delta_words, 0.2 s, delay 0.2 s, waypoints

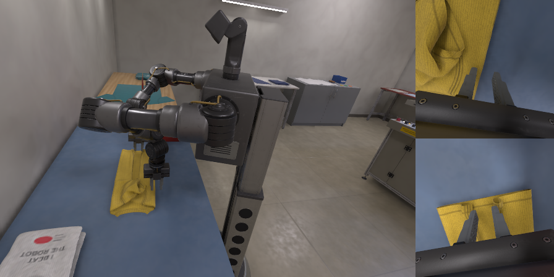R -331 679 1074, -9 98 15, 97 4 25, 27. L -158 678 758, 0 100 0, 97 0 24, 30. Base. Camera 714, 6 46 88, 99 -12 0

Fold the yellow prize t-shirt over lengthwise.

R right 5 up 20 near 5 tipaway 0 close 1 L up 25 near 5 tipaway 0 open 1 B500500500
